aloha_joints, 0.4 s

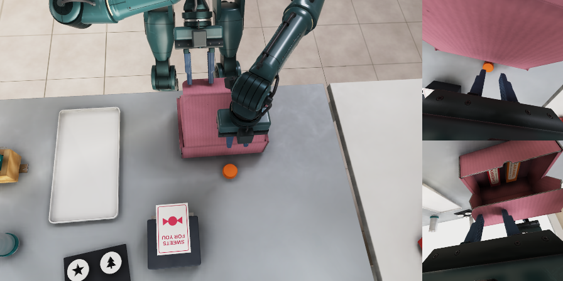R joints 53 19 -74 117 11 -101 76, 469 -23 968, 73 0 -68, 1 100 0, 40. L joints 75 3 -76 43 68 -84 38, 616 57 905, 8 -1 -100, 1 100 -1, 30. Torso joints 432. Base. Camera 907 -75 1635, -38 9 -92, 10 99 5
[1.307, 0.057, -1.322, 0.742, 1.180, -1.462, 0.656, 0.28, 0.921, 0.330, -1.286, 2.048, 0.190, -1.759, 1.335, 0.37, 0.432, 0.000, 0.000, 0.000]

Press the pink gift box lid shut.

[1.286, 0.056, -1.324, 0.762, 1.174, -1.467, 0.682, 0.28, 0.921, 0.331, -1.286, 2.046, 0.190, -1.757, 1.334, 0.37, 0.432, 0.000, 0.000, 0.000]
